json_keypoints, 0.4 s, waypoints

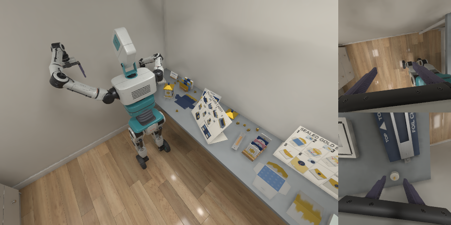R 633 -374 860, 24 -10 -97, 40 92 0, 62. L 377 370 1265, 0 0 -100, 0 -100 0, 128. Base. Camera -935 355 1909, 56 -40 -72, -61 -79 -3
{"right": {"points": [604.2, -361.7, 975.7, 616.7, -411.8, 859.9, 649.2, -336.5, 859.9]}, "left": {"points": [377.4, 369.9, 1385.4, 377.6, 295.9, 1265.4, 377.4, 443.9, 1265.3]}, "base": [0.0, 0.0, 0.000]}

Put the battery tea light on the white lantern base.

{"right": {"points": [612.5, -364.3, 941.2, 625.1, -414.3, 825.3, 657.6, -339.1, 825.3]}, "left": {"points": [377.6, 369.9, 1385.3, 377.7, 295.9, 1265.3, 377.6, 443.9, 1265.3]}, "base": [-0.1, 0.0, 0.000]}
